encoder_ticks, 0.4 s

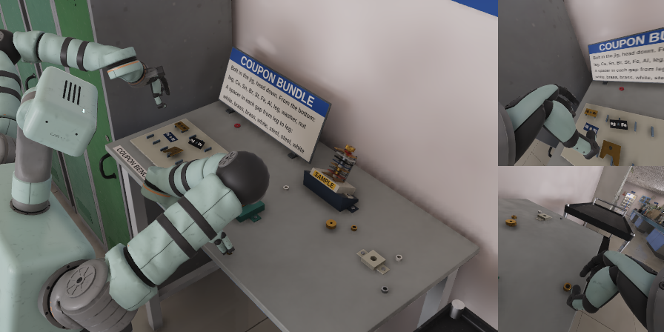R joints 133 38 -106 125 -130 122 -17, 450 -110 26, 42 0 -91, 1 -100 0, 11, tips 15 23 91, 14 55 92, 6 37 62. L joints 147 93 -119 120 -132 85 -90, 567 313 154, 29 -24 -93, -64 -77 1, 35, tips 13 -6 94, 13 -72 95, 5 -36 62. Torso joints 120. Base. Camera -45 -854 937, 48 63 -61, 80 -60 0
3556,2484,841,3470,572,3435,1858,11,15,23,91,14,55,92,6,37,62,3726,3101,696,3412,548,3019,1029,35,13,-6,94,13,-72,95,5,-36,62,120,0,0,2048

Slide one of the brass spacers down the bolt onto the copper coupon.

3513,2460,812,3434,538,3405,1875,11,15,23,91,14,55,92,6,37,62,3727,3102,696,3413,548,3020,1029,36,14,-7,94,12,-73,95,5,-36,62,119,0,0,2048
